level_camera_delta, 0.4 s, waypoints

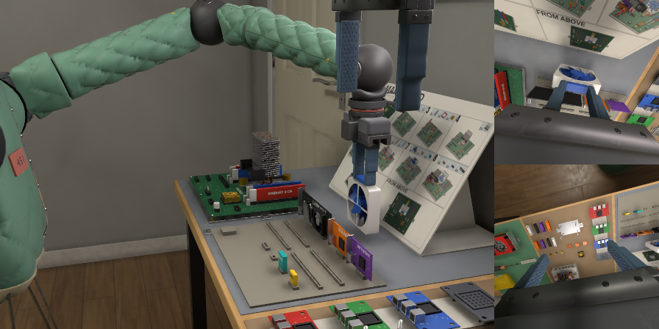R 123 73 513, 0 100 0, -26 0 97, 110. L 223 310 981, 0 100 0, 25 0 -97, 39. Base. Camera 435, -1 28 96, 100 2 0

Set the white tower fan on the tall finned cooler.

R500500500 L466438516499535500490 B500500500
